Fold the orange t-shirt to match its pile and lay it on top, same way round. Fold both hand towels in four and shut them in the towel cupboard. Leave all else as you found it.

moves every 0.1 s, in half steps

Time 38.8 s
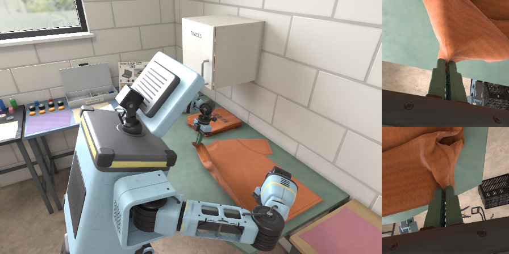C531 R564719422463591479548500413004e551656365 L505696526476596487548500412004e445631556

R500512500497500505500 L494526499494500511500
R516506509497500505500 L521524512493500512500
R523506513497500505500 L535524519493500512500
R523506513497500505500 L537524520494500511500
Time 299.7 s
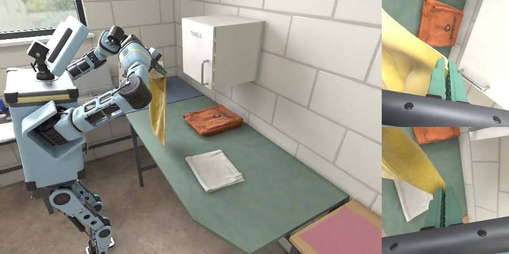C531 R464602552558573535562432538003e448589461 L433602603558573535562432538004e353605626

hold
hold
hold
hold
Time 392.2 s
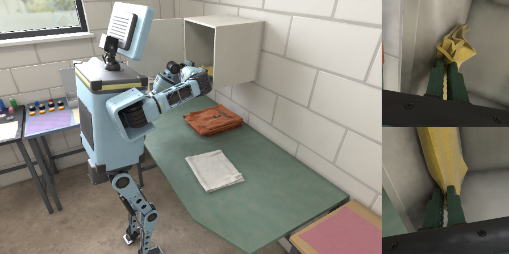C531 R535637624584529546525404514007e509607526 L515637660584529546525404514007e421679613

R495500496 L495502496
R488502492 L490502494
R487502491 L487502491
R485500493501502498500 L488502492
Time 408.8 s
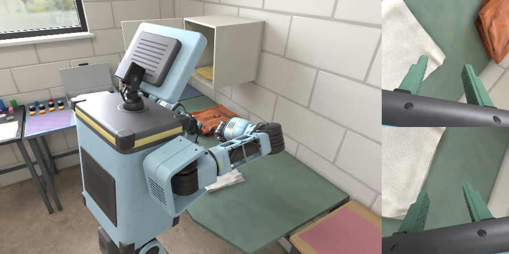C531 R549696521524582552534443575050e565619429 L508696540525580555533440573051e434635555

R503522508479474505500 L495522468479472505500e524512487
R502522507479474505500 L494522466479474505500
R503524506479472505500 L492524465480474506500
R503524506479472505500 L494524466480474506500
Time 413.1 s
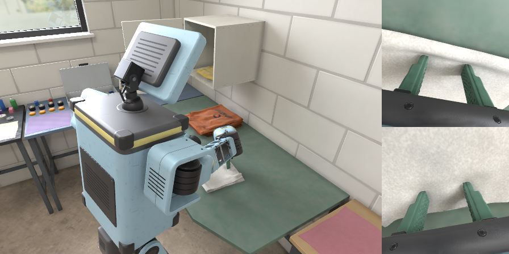C531 R547732528516598509460499591052e537644455 L510733511521597511460498592050e432667543

hold
hold
R500510500501500501494 L499508501500500500496
hold
hold
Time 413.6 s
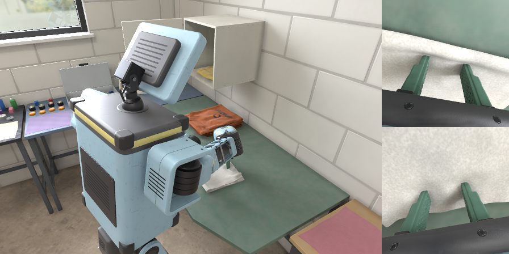C531 R547732528516598509460498591046e537644455 L510733511522597510460499592047e432667543

hold
R500510500500500500494 L499508501501500501493
hold
hold
hold
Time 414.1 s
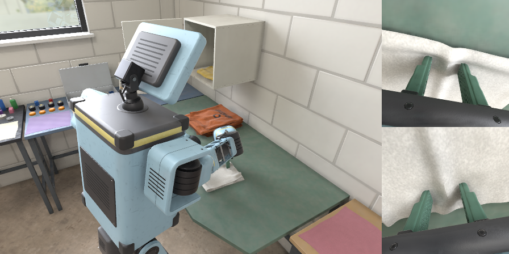C531 R547732528516598509459498591041e537644455 L510733511522597511460499592040e432667543

R500510500499500501493 L499508504500498503494
hold
L499508504501500501500
hold
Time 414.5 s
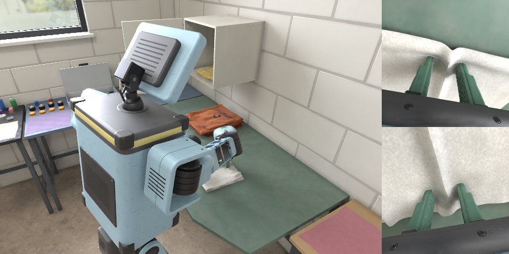C531 R547732529516598508459499591035e536644455 L510733511521597511460499591034e432667543

R499510499501500501494 L499508504501500501494
hold
R501510499500500500500
hold
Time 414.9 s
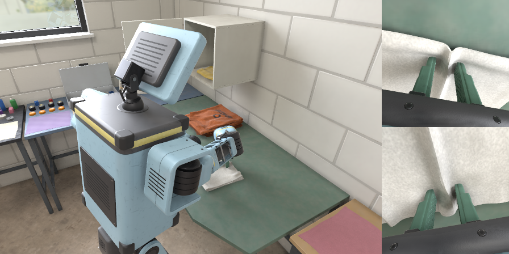C531 R547732529516598509459498591029e537644455 L510733511521597511460498591029e432667543

R501510499500500500493 L497508503500500500494
hold
hold
hold
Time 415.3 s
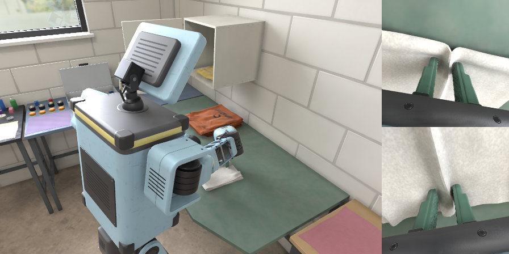C531 R547732529516598509459498591023e537644455 L510733511522597511460499592024e432667543

R501510499500500500494 L499508501500500503493
hold
hold
hold
R499510499499500501492 L500508503501498501493
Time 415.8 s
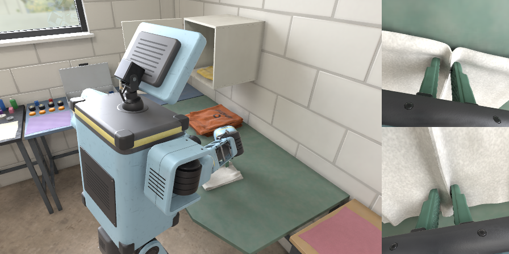C531 R547732528516598510459498591019e537644454 L510733511521597511460499592018e432667543

hold
L499508501500500500500
hold
R500510500500500500494 L499508501500500500493
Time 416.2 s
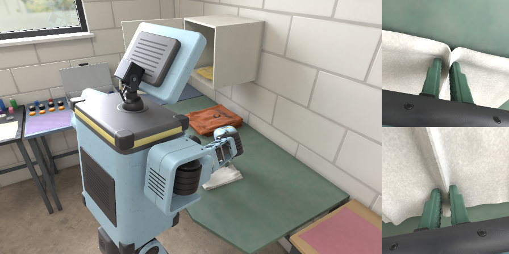C531 R547732528516598509459498591014e537644455 L510733511521597511460498591014e432667543

hold
hold
hold
R500510497500500500494 L499508501500500503495
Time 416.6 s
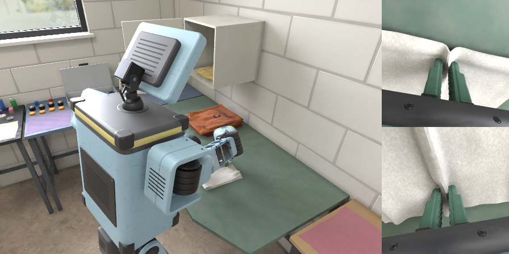C531 R547732529516598510459498591010e537644455 L510733511521597511460498591010e432667543

hold
R500510497497500500495
R500510497497500500495
R500510497500500500495
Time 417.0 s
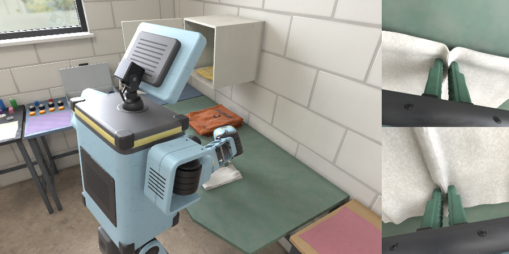C531 R547732529516598509459498591009e537644455 L510733511521597511460498591010e433667543

hold
hold
hold
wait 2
R500496497 L499494501
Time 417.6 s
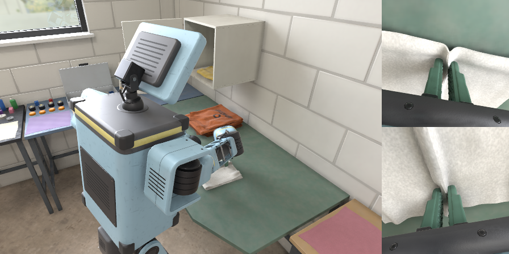C531 R547732529516598510459498591009e537644455 L510733511521597511460498591010e433667543

R500482497 L499480501
R503472500 L500470503
R501468499 L499468501
R499468499 L499470499
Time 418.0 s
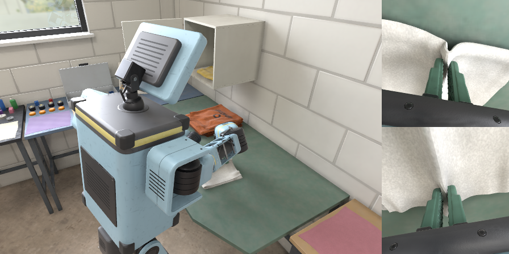C531 R547726528516598509459498591009e541639454 L510726511521597511460498591009e432665544

R500468500 L500468500e504482510
R500462500 L500460500e504478513
R501454499 L499454499e503478511
R500450500 L501448499
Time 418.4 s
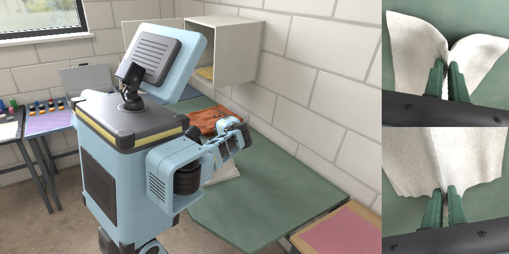C531 R547716528516598510459498591009e544633453 L510716511521597512460498591009e433660546

R500450500e508460497 L500448500
R500450500 L500450500
R500448500 L500450500
R501452499501504499500 L500450503501502499500
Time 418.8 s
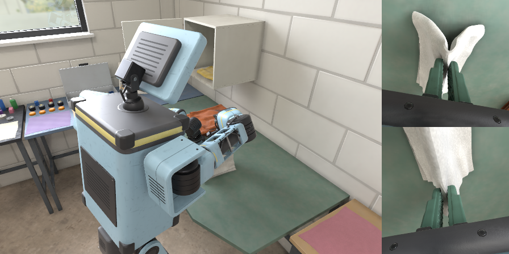C531 R547706528516598509459498591009e546624452 L510706511521597511460498592009e435655548

R503454497503506497500 L499454507503506497500
R503452497503508497500 L499454507503508497500
R503452497503508497500 L499452510503508497500
R504454499503506497500 L500452508504508496500
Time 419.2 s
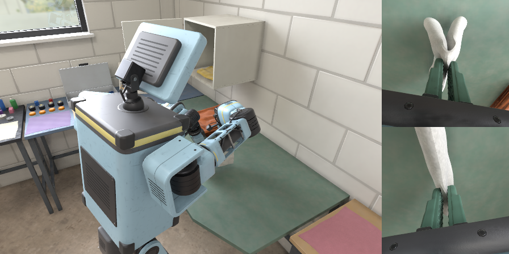C531 R547695528519598511464497593009e548616450 L510695513524596513464497593009e434650551

R506458497504506496500 L499456507504506496500
R503474497 L499474504503504500500
Le501488504
hold
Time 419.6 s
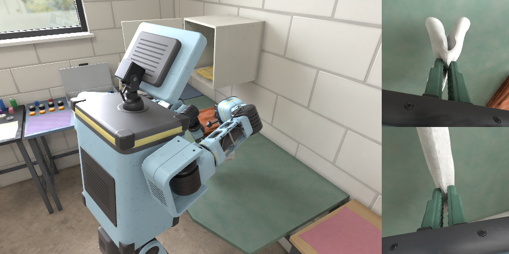C531 R548689527521597512467495594008e549612448 L510689514525596514467495594009e434647552

hold
R500500500
hold
R500500500
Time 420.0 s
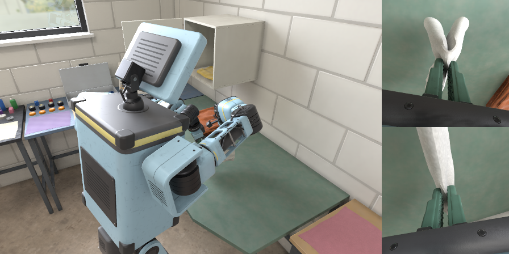C531 R548689527521597512467495594008e549612448 L510689514525596514467495594009e434646552

L500500500
hold
hold
hold
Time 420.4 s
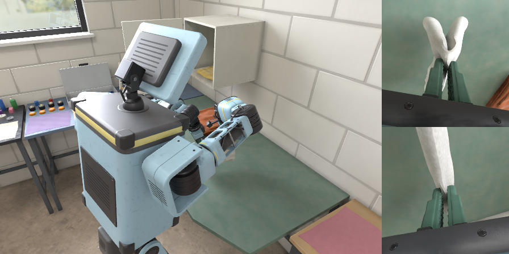C531 R548689527521597512467495594008e549612448 L510689514525596514467495594009e434646552

hold
hold
hold
hold
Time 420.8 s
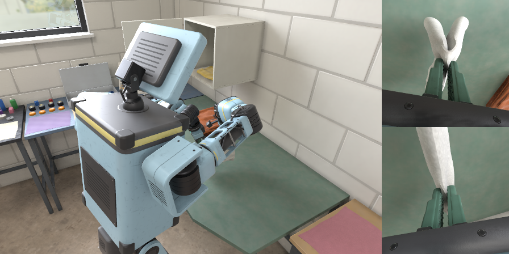C531 R548689527521597512467495594008e549612448 L510689514525596514467495594009e434646552

hold
hold
hold
hold
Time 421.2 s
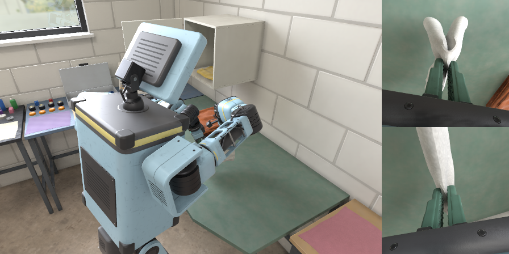C531 R548689527521597512467495594008e549612448 L510689514525596514467495594009e434646552

hold
hold
hold
R501498496507510507500 L499498510507510507500
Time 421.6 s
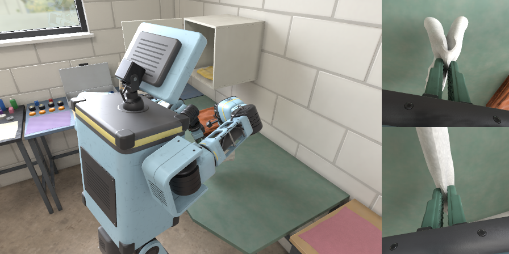C531 R548689527521597512467495594008e549612448 L510689514525596514467495594009e434646552

R503496491513520515500 L499496521514518517500
R507494490516524518500 L500494523517522522500
R507496490516522518500 L500494523517522522500
R504494490516522518500 L499494524517522522500
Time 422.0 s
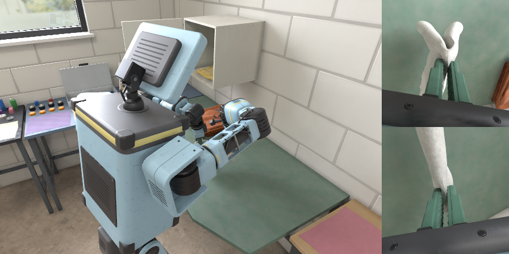C531 R549688525511597521486480597008e555612442 L510688520513596523486478597009e439642551

R503492491516524518500 L499492527517522522500
R503494491516524518500 L500492525516522521500
R506494491517522517500 L500494525517520520500e523462497
R504494493519520510500e519488469 L500492525520520511500e513454501
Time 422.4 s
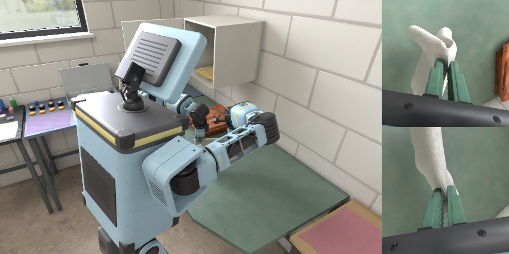C531 R550687523503595532506468595008e562612434 L510687526503594535505465593009e444635550

R499490496520520500500 L503490525520520500500e500466506
R497490497521520495500 L502492524518520495500e493480507
R496494496521520495500 L500494525520520497500
R497490497523522497500 L503490525520520497500
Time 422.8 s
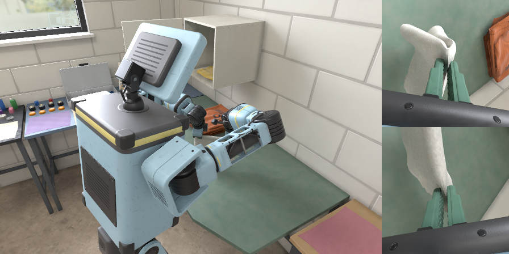C531 R549685522511589544517455588008e564608429 L510685530511588546517453587009e443630552

R499490496523522497500 L506490523520520497500
R499492496521520495500 L503492523518522495500
R497490497521520495500 L505490524518522495500
R496482499521520493500 L506484525520520494500
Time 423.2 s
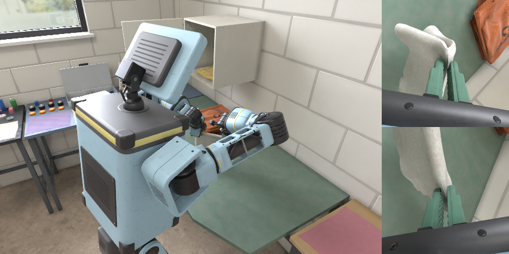C531 R549683522521581555528441576008e565608426 L511683536522580555528440575008e440627553

R497476500520522491500 L507476524520520491500
R497472500520522491500e496498504 L510470524520520488500
R497472500520520488500 L510472524518520490500
R497470500520520488500 L510472524518520490500
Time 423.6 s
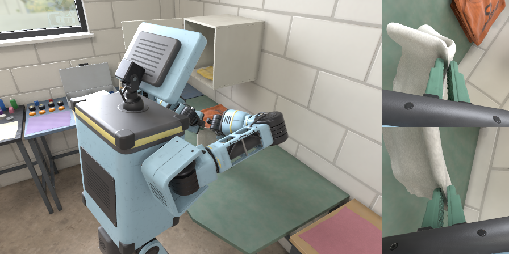C531 R548676521538568562534427559008e565608427 L514676541538568562534427559008e436624555

R494474500520522488500 L510474524520520488500e471496513
R494470500520522488500 L510472524520520488500e469500512
R496466499520520488500 L510468524518520490500
R497448503517516488500 L507448521517516488500
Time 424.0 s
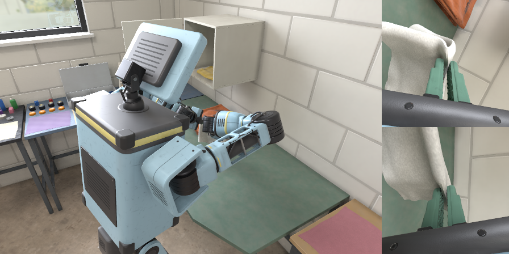C531 R547669521553555564535417543008e563609430 L516669547553556564535417543008e429622558

R496432507513512490500 L505432518514512488500
R496420507511512488500e482458513 L505420518511510488500
R496422507511512488500e479458513 L505420518510510490500
R494420509513510487500e480462512 L503420520513510490500
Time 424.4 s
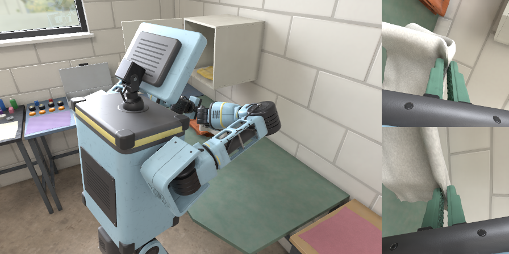C531 R546652523562545564531411533008e560602433 L517652551562545564531411533008e422616559

R494420509513510487500e482464510 L503422520513510490500
R496422507511510488500e480466512 L505424518511510488500
R496418507511510488500e479464507 L503418517511510488500
R494416509508508491500e480464503 L502416516508508491500
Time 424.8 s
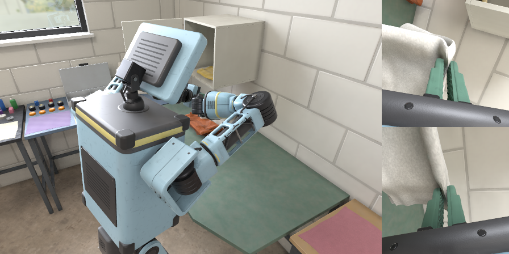C531 R545634525570534563525406523008e556594435 L518634554570534562526406523008e414609560

R496410507507506493500e480458498 L499410513507504493500
R497412506506506494500e481456493 L499412513506504494500
R496410507506504494500 L500410511506504494500
R494410509506504494500 L499410513506502494500e480464492
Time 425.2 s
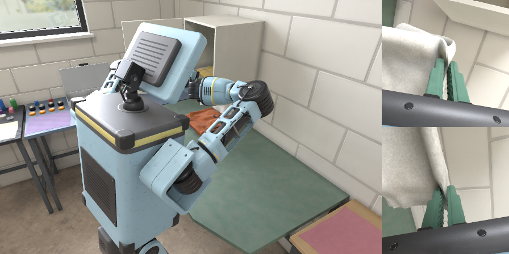C531 R544615526573529561522404519008e551584434 L517615557573529561522404519008e409602559

R497410509506504494500 L497412511504504496500e481464490
R496408507506504491500 L497408511504504493500e481466490
R496418507504504493500 L499418510504504493500
R497448503 L499446507
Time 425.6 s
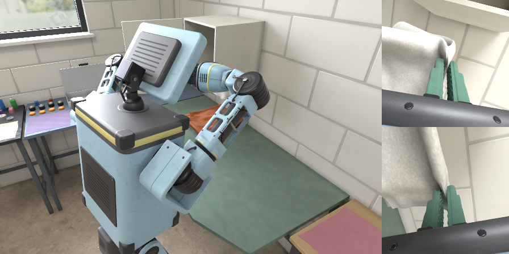C531 R542596528576524560519403515007e546577433 L517596559576524560518403515008e405595557

R500480500
hold
hold
R500500500
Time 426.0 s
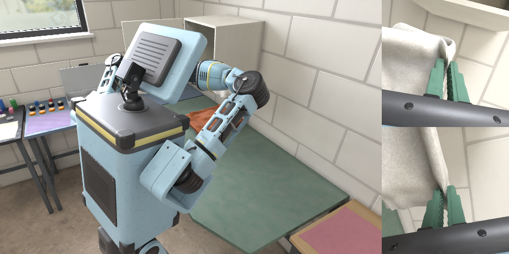C531 R543595528576524560519403515007e546576432 L517596559577524560518403515008e405594557

R499500499501502499500
hold
hold
hold
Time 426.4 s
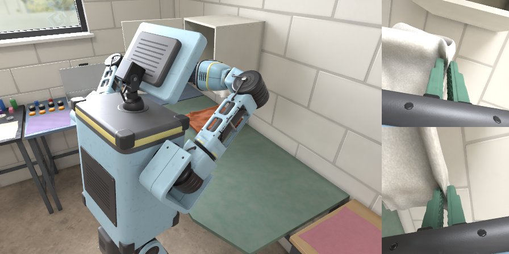C531 R542595528577524560518403515007e546576433 L517596559577524560518403515008e405594557

hold
hold
hold
hold
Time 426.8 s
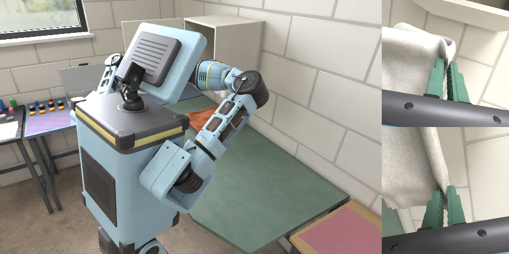C531 R542595528577524560518403515007e546576433 L517596559576524560518403515008e405594557

hold
hold
hold
hold
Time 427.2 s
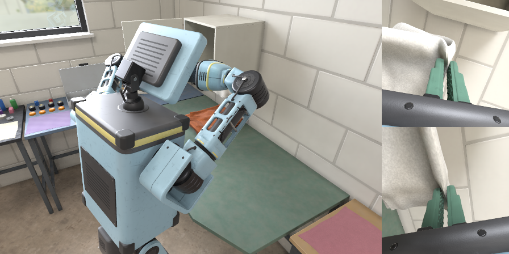C531 R542595528577524560518403515007e546576433 L517596559576524560518403515008e405594557

hold
hold
hold
hold
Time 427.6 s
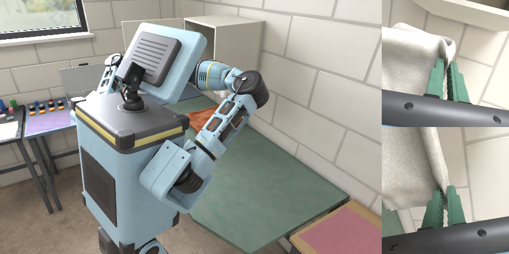C531 R542595528577524560518403515007e546576433 L517596559576524560518403515008e405594557

hold
hold
hold
hold
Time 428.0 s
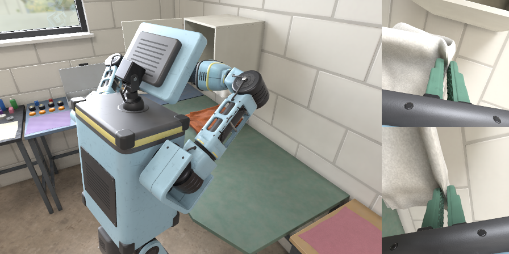C531 R542595528577524560518403515007e546576433 L517596559576524560518403515008e405594557

Le506516506
Le516540512
Le521554515
Le524556512
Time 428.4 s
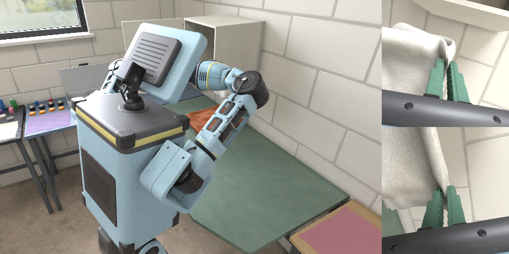C531 R542595528577524560518403515007e546576433 L517596559576524560518403515008e407601559

Le524556509
Le527556507
L500500500e531558505
Le534560502
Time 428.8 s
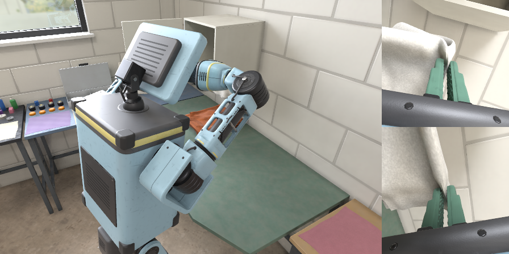C531 R542596528577524560519403515007e546576433 L517596559576524560518403515008e413614561

Le535560498
R500498500 L501498499e537558494
Le541560489
L500502500501500501500e544560487
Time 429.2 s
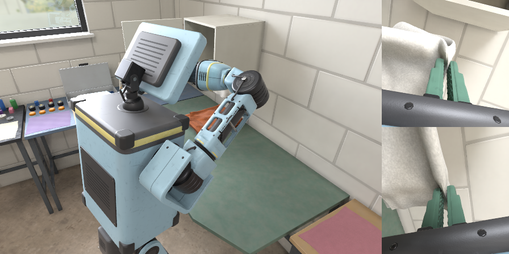C531 R542595528577524560518403515007e546576433 L517595559577524560518403515008e421627559

Le546560484
L503500500e549560478
Le552558472
Le553554468
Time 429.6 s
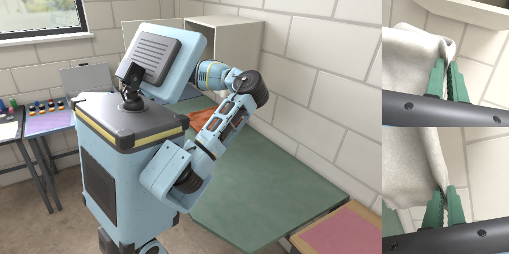C531 R542595528577524560518403515007e546576433 L517595559577524560519403515008e432640555

Le555554464
Le556550457
Le556544454
L500498497e557540450
